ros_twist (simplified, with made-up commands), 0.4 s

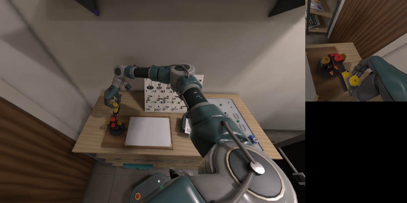R 598 -28 176, 0 0 -100, -9 100 0, 29, tips 15 25 124, 24 69 125, 6 69 125, -10 40 66, -21 39 59. Base. Head -29 50. Camera 122 -41 694, 56 -31 -77, -49 -87 0

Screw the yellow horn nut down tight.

twist: {linear: {x: 0.001, y: -0.001, z: 0.001}, angular: {x: 0.00, y: 0.00, z: 0.00}}
gripper: {position: 0.005}
thumb: {thumb_x: 0.001, thumb_y: 0.015, thumb_z: 0.000}
index: {index_x: 0.000, index_y: -0.013, index_z: 0.000}
middle: {middle_x: 0.000, middle_y: -0.012, middle_z: 0.000}
ring: {ring_x: 0.000, ring_y: 0.000, ring_z: 0.000}
little: {little_x: 0.000, little_y: 0.000, little_z: 0.000}
cmd_vel: {linear: {x: 0.000, y: 0.000}, angular: {z: 0.000}}
head: {pan: 0.00, tilt: 0.00}
